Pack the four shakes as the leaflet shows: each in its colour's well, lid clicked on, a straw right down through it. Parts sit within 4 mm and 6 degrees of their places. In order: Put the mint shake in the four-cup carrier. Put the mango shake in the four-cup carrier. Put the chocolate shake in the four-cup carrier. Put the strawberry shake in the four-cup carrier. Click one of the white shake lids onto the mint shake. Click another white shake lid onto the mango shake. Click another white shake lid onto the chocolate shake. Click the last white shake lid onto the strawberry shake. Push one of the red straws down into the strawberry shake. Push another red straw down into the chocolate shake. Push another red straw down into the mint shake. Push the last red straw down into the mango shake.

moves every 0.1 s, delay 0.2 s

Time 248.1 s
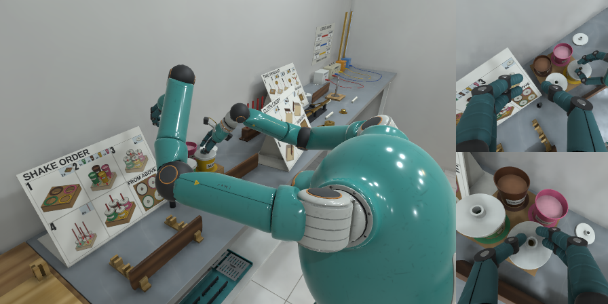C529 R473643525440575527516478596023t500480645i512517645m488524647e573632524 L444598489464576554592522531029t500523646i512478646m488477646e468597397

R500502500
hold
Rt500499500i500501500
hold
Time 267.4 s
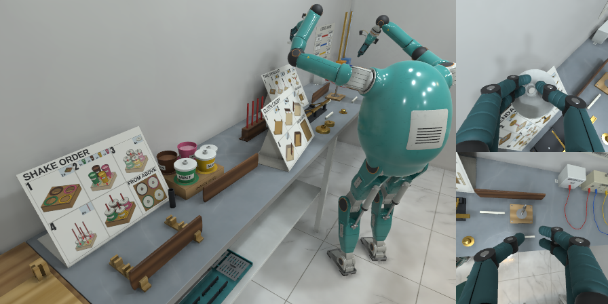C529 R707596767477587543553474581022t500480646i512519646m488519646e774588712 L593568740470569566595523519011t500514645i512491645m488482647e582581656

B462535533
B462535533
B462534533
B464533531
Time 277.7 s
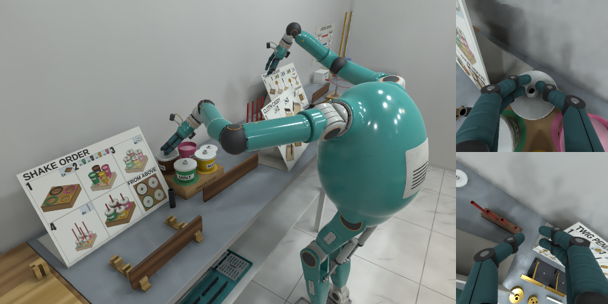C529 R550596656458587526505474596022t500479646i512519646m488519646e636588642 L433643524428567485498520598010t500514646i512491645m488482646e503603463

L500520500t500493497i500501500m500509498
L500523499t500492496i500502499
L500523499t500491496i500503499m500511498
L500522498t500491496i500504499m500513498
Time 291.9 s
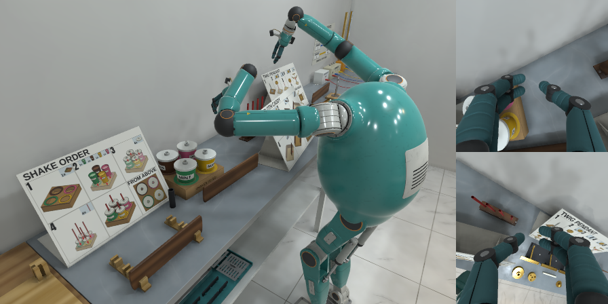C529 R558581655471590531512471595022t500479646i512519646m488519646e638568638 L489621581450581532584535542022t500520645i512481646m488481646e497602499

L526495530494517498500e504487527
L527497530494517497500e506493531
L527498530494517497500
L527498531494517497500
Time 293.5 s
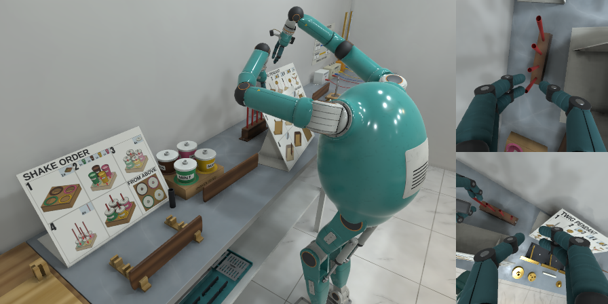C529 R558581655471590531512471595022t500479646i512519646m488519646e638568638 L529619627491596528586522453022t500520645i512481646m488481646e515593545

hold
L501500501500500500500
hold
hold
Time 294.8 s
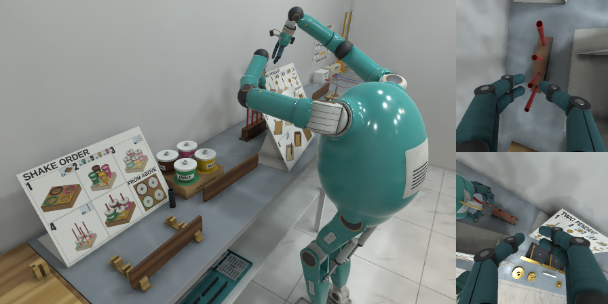C529 R558581655471590531512471595022t500479646i512519646m488519646e638568638 L530629633492596527585521451022t500520645i512481646m488481646e518597549

L501517501t500495500i500504500
L500512501i500504500m500505500
Lt500495500i500504500m500505500
L500502500t500495500i500504500m500505500
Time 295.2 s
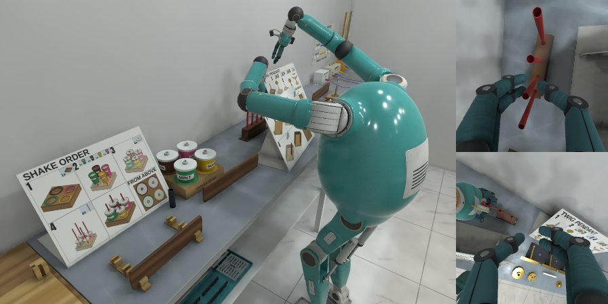C529 R558581655471590531512471595022t500479646i512519646m488519646e638568638 L530636634492596527585521451014t500516645i512484646m488485646e518601548

Lt500495500i500504500m500505500
Lt500495500i500504500m500505500
Lt500500501i500504500m500501500
Lt500501500i500505500
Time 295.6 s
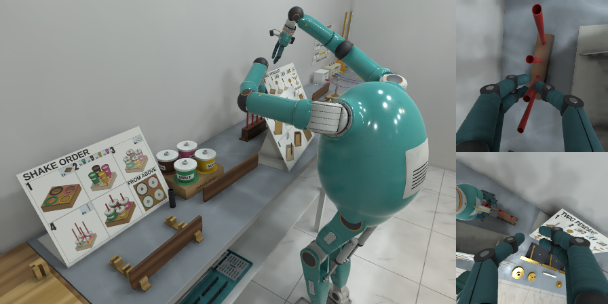C529 R558581655470590531512471595022t500479646i512519646m488519646e638568638 L530636634492596527585521451005t500511646i512489646m488489647e518601548

Li500505500m500500499
Li500505500
Lt500495498i500500499m500503499
L500496500
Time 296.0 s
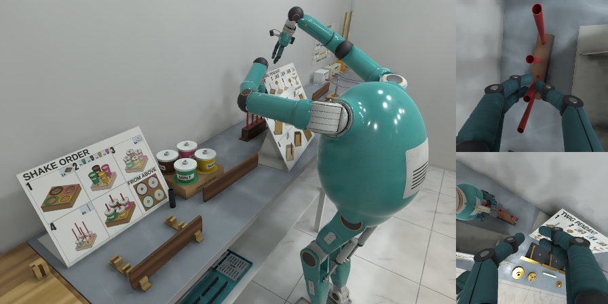C529 R558581655471590531512471595022t500479646i512519646m488519646e638568638 L530636634492596527585521451003t500512646i512494647m488489647e518601548

L500491500t500496499
L500483500m500504499
L500477500t500498500
L500471500500500501500
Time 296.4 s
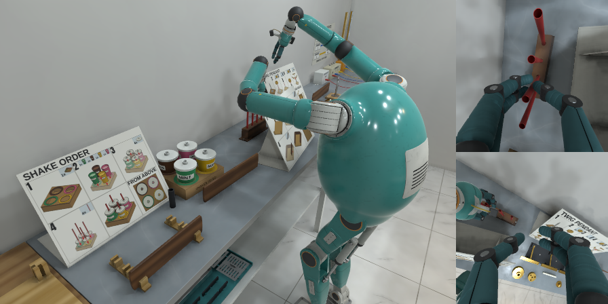C529 R558581655471590531512471595022t500479646i512519646m488519646e638568638 L530633634492596527585521451002t500510645i512493646m488489647e518599548

L500468500
L498469499
R500501500 L494474499501499500500
R498507499500499499500e502499501 L487480498501497500500
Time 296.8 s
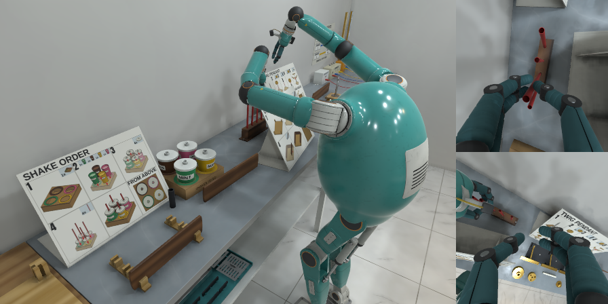C529 R558581655470590531512471595022t500479646i512519646m488519646e638568638 L529620633492596527584521451002t500510646i512493646m488489647e520592550

R495514498499497499500e503499501 L481486497500496500500
R492526497498494497500 L473490495500494500500
R489535495498491496500t500500499 L465490493500492500500
R486546494498490495500 L461495487499491500500
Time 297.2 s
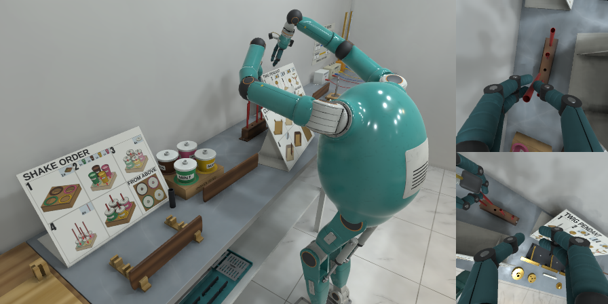C529 R556586655471591529507472596022t500479646i512519646m488519646e639568638 L521612632490596528587522456002t500510646i512493646m488489647e519587548

R485547494498489495500 L460493481500491501500
R486544494497490496500 L463492473500490501500e481495476
R488541495497491496500 L466493466500490500500
R491531496498493497500 L469492461500490500500
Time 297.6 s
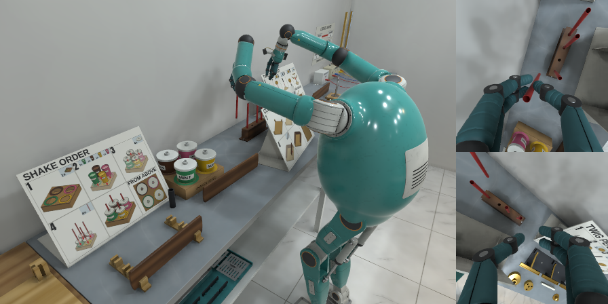C529 R550606652474594521490476596022t500480645i512519646m488519646e635578640 L505610624486596525592522469002t500510646i512493646m488489647e513586541

R493520497499495498500 L470491458500489500500e480495463
R496513498499497499500 L471492455500488500500e482491459
R497509499500498499500 L471493455500489500500e484493460
R498505500500498500500 L470492456499489500500e488491461
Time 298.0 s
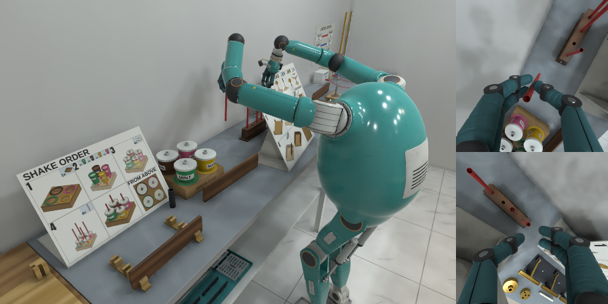C529 R547617650476596517481478596022t500480645i512519646m488519646e632583640 L492606606482596523596522484002t500510646i512493646m488489647e504584525

R499505500 L470495456499489499500e490490462
R500501500 L470491456500489499500e493490461
R500501499500500499500 L471493456500489499500
L471492456499489500500
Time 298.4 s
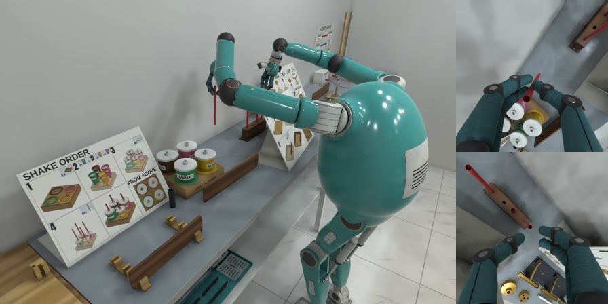C529 R546618650476596517480478595022t500480645i512519646m488519646e632584640 L479603586479596520598521500002t500510646i512493646m488489647e500580508

L470493456499489500500
L470492456500488500500
L471492457500489500500
R500500500 L473493460499490500500
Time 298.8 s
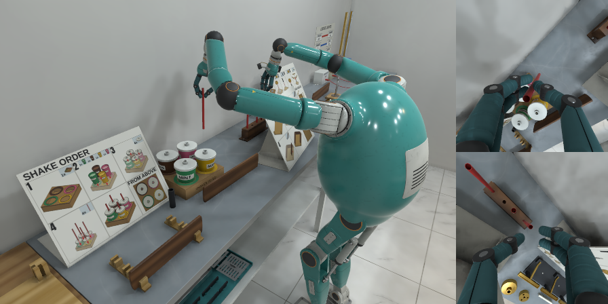C529 R546619650477596516479479595022t500480645i512519646m488519646e632584639 L466600567476596516596521517002t500510646i512493646m488489647e499579494

L475494464499491500500
L480496471500492500500
L484499477500494500500
L489504483500496500500
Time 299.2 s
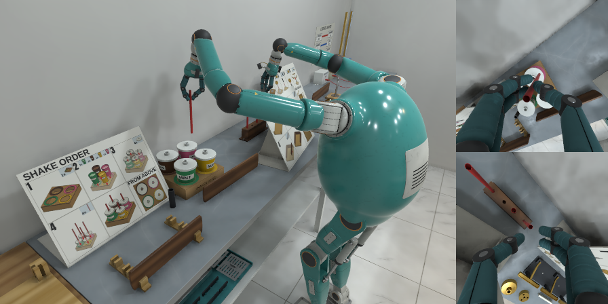C529 R546619650477596517479478595022t500480645i512519646m488519646e632584639 L456597551475596513593521530002t500510646i512493646m488489647e500578485

L493508489
L496509495500499501500e501499492
L498509498
L500506500
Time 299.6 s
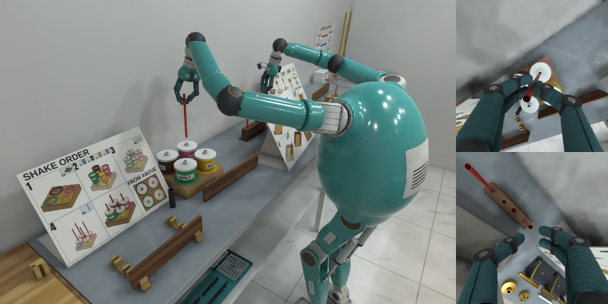C529 R546619650477596516479479595022t500480645i512519646m488519646e632584639 L452600545474596512592521534002t500510646i512493646m488489647e500578481

L500504500
L500503500
hold
hold
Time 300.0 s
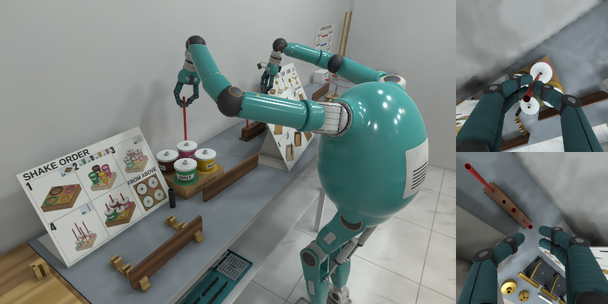C529 R546619650477596517479478595022t500480645i512519646m488519646e632584639 L452602545473596512592521534002t500510646i512493646m488489647e500578480

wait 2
R498503500 L501502501
R496508500 L502504501
R493515500 L502506501
R492520500 L501507501
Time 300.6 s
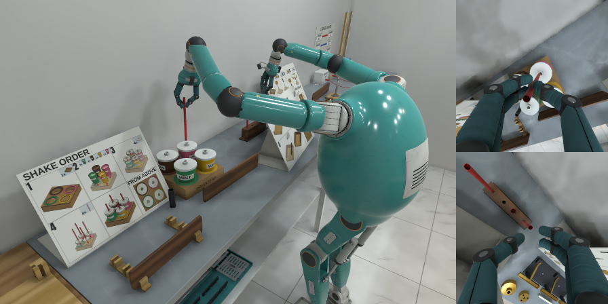C529 R545620650477596516479479595022t500480645i512519646m488519646e631585639 L453603546473596512592521534002t500510646i512493646m488489647e500579480

R493522500500500501500 L500508500500500499500
R496521500 L500508500
R497521500 L500507500
R499521500t500503500i500497500m500497500 L500507500
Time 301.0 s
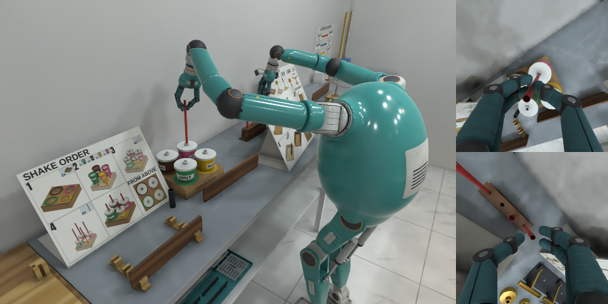C529 R542629650476596516479478595022t500480645i512519646m488519646e630589639 L453606546474596512592521534002t500510646i512493646m488489647e500580479

R499516500t500504500i500496500m500496500 L500506500
R499511500t500504500 L500505500
R499505500t500504500i500496500m500496500
Rt500504500i500496500m500496500
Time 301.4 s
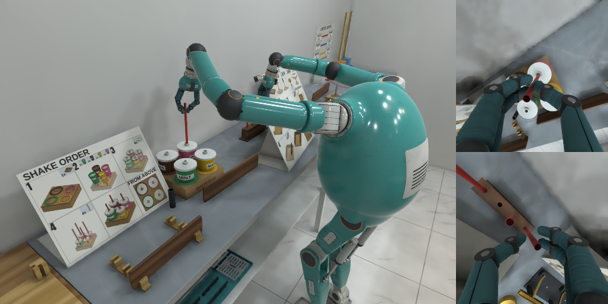C529 R542636650476596516479478595015t500483645i512516646m488516646e630593639 L453609546474596512592521534002t500510646i512493646m488489647e500581478

Rt500504500i500496500
Rt500504500i500496500m500496500
Rt500504500i500496500m500496500
Rt500504500i500496500m500496500
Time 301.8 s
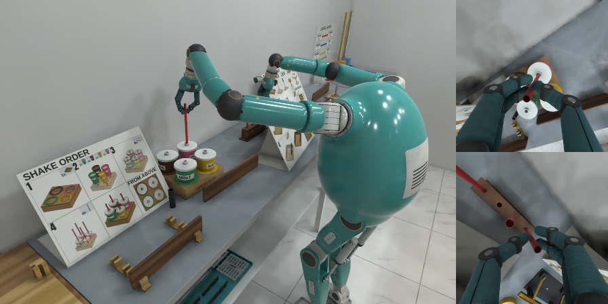C529 R542636650476596516479478595005t500488645i512511646m488511646e630593639 L453609546474596512592521534002t500510646i512493646m488489647e500581478

Rt500499500i500496500m500501500
Ri500496500
Rt500501499i500501500m500499499 L500501500
Rt500504499i500500499m500497499 L500504500
L500509500
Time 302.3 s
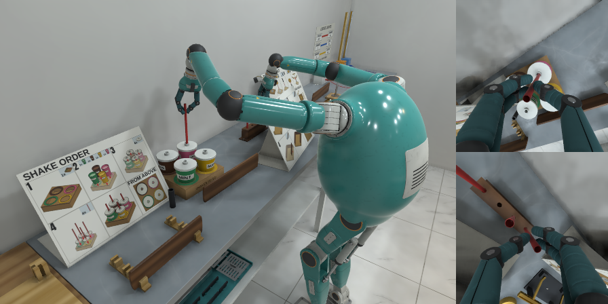C529 R542636650476596516480478595004t500488645i512506646m488512647e630593639 L453609546474596512592521534002t500510646i512493646m488489647e500581478

L499517499500500499500
Rm500497499 L498524499500500498500
L498529500500500498500
L498531500
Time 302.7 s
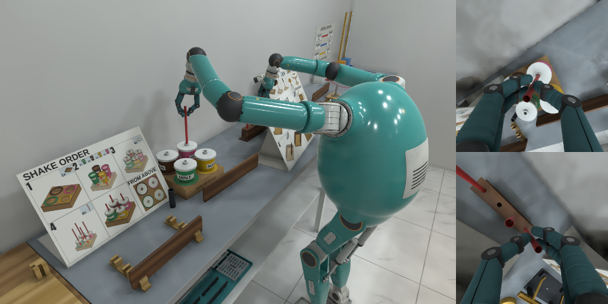C529 R542636650476596516480478595001t500490645i512507645m488511646e630593639 L453614546475596512592520534002t500510646i512493646m488489647e500583476

L499530500500500499500
L500527500
L500522500
L500516500
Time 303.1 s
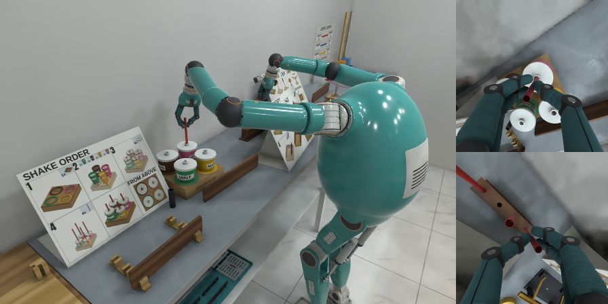C529 R542636650476596516479478595001t500490645i512507645m488511646e630593639 L452627546477597511592518534002t500510646i512493646m488489647e500587475

L500512500
L500510500
L500508500
L500507500t500498499m500503499
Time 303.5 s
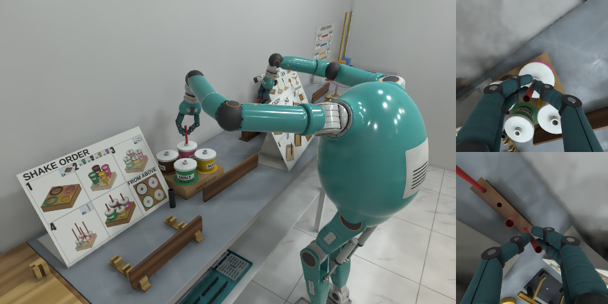C529 R542636650476596516480478595001t500490645i512507645m488511646e630593639 L452634546477597511592518534002t500510646i512493646m488489647e500588474

L500505500t500499500m500501500
Lt500501500i500499500m500499500
Lt500503500i500497500m500498500
Lt500504500i500496500m500496500
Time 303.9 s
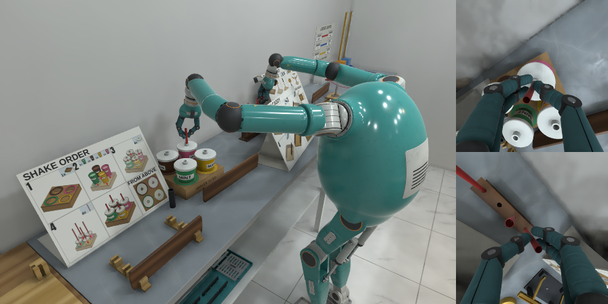C529 R542636650476596516480478595001t500490645i512507645m488511646e630593639 L452636546477597511592518534002t500510646i512493646m488489647e500589474

Lt500505500i500495500m500495500
Lt500508500i500491501m500493500
hold
L500500500i500494501m500497500
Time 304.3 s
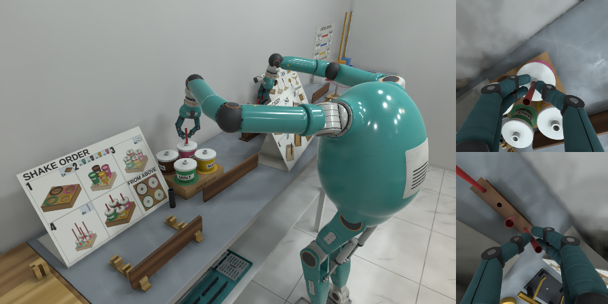C529 R542636650476596516480478595001t500490645i512507645m488511646e630593639 L452637546477597511592518534011t500515646i512489646m488485647e500589474

hold
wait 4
L500499499
hold
hold
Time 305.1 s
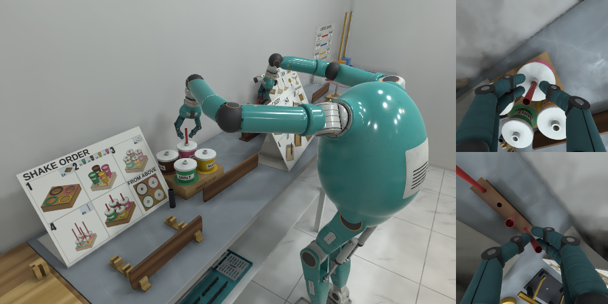C529 R542636650476596516479478595001t500490645i512507645m488511646e630593639 L452637546477597511592518534022t500520646i512481647m488481647e500589473

hold
R500497500 L500494501
R500493500 L500485501
R500485500 L500473500e501490502
R500479500 L501466500e500487506
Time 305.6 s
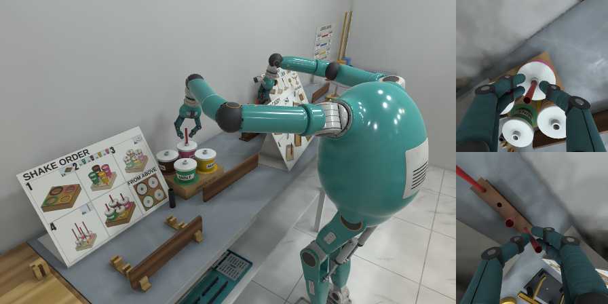C529 R542635650476596516479478595001t500490645i512507645m488511646e630592639 L452635546477597511592518534022t500520646i512481647m488481647e500588474

R500473500500500499500 L504466504500501500500
R500469501 L509472510500503500500
R502469500 L518482520500506501500
R504469501 L527489528500510501500
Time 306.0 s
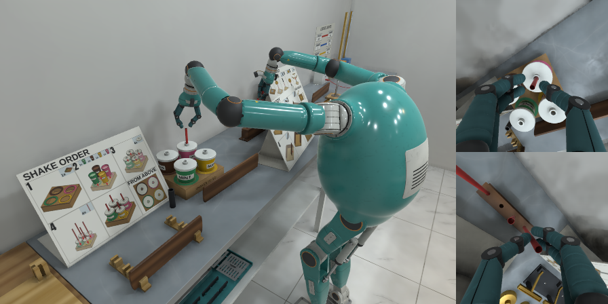C529 R542626650476596516479478595001t500490645i512507645m488511646e628586638 L453621547477597512593518533022t500520646i512481647m488481647e500584477

R509470504500499500500 L533493534501512500500
R515472506500497500500 L535493537501513500500
R523474509500496500500 L536494538501513501500
R529473512500495500500 L537494539501514501500e498499526
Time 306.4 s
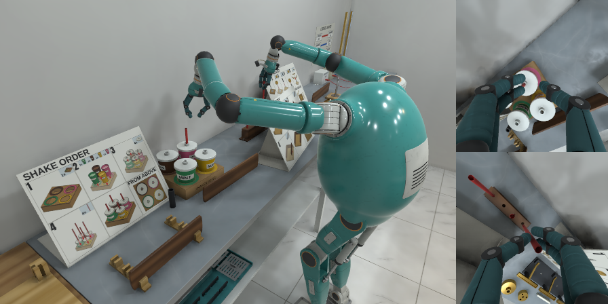C529 R545612651476596516478479595001t500490645i512507645m488511646e630580638 L465616559478596516596518519022t500520646i512481647m488481647e498584484

R533471514500494500500 L537494539501514500500
R536469514499493500500 L538495539502514500500
R537467514499493500500 L537497539502514500500
R537468514500494500500 L537498539501514501500
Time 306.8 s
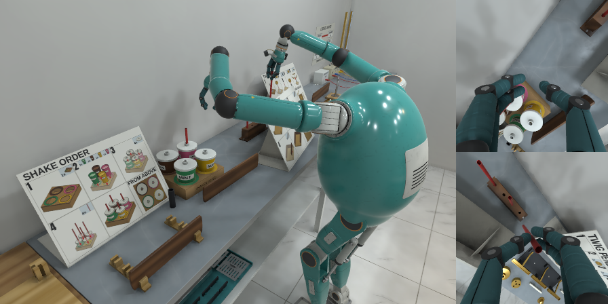C529 R557600656475596514471478593001t500490645i512507645m488511646e642575642 L481614577481596522598520499022t500520646i512481647m488481647e498585496

R533471513500494500500e525484501 L537500539501513501500
R529475512500495500500e523483499 L537501539501513500500
R524479510500496500500e519483498 L536502538502514500500
R519486507499497499500e514487498 L536504538502514500500
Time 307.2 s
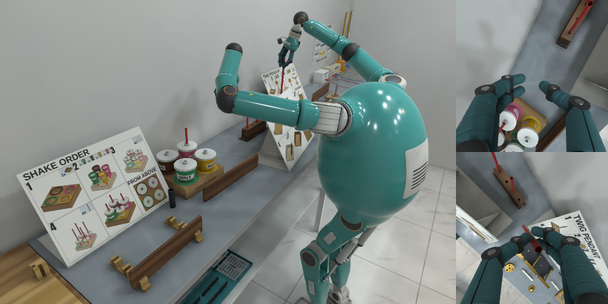C529 R572587662473596512462478590001t500490645i512507645m488511646e653568643 L497613594485595527596521479022t500520646i512481647m488481647e500585511

R512490505499498499500e508491498 L536504538501513501500
R507493503500499500500 L536504539501513501500
L536506539502514501500
R501498500 L536506538502514501500e518500533
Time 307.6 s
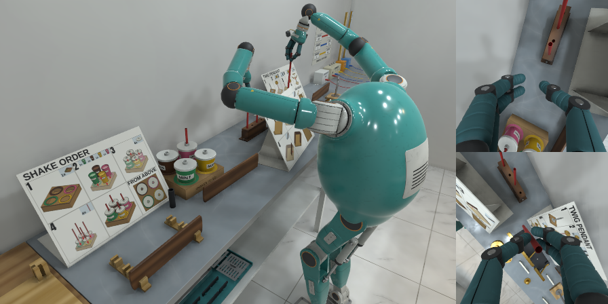C529 R579581665473596510458479588001t500490645i512507645m488511646e657564642 L513615611490595530589522461022t500520646i512481647m488481647e505587527

R500500500 L535507536501513500500
L533506535502512500500
L526506527501510500500
L519503520501507500500
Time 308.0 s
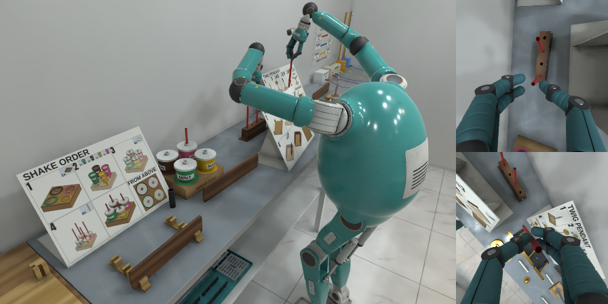C529 R580580665473596510458479588001t500490645i512507645m488511646e657564642 L528617627496594533580523444022t500520646i512481647m488481647e513588542

L512501512501504500500
L507501507501503501500
L504501505
L503501503500501500500
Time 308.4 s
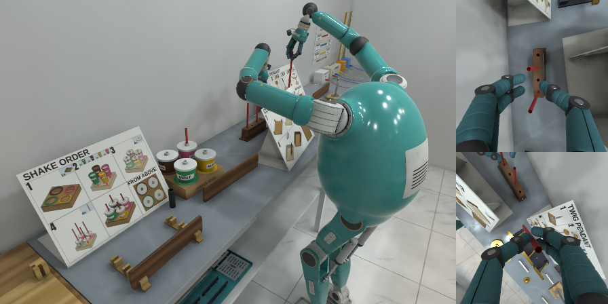C529 R580581666473596510458479588001t500490645i512507645m488511646e657564642 L535618635499594535574524437022t500520646i512481647m488481647e517588547

L501501502
L501500501
hold
hold
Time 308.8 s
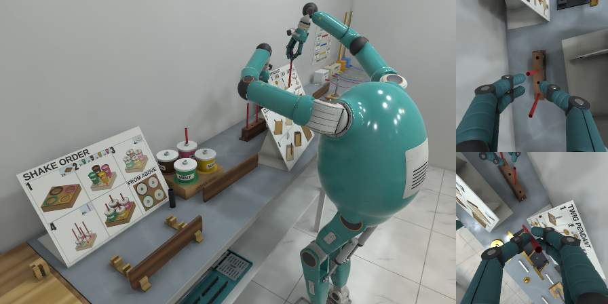C529 R580581666473596510458479588001t500490645i512507645m488511646e657564642 L536619637499594535573525436022t500520646i512481647m488481647e518588548

hold
L500503503
L500507507
R500500500 L501513511501501500500
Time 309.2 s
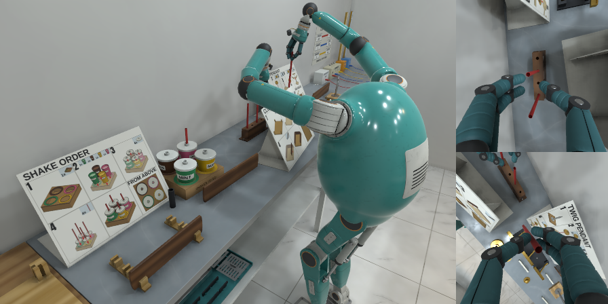C529 R580581665473596510458479588001t500490645i512507645m488511646e657564642 L536619637499594535573525436022t500520646i512481647m488481647e519588549

L501518513
L500520511
L501520507
L501521504
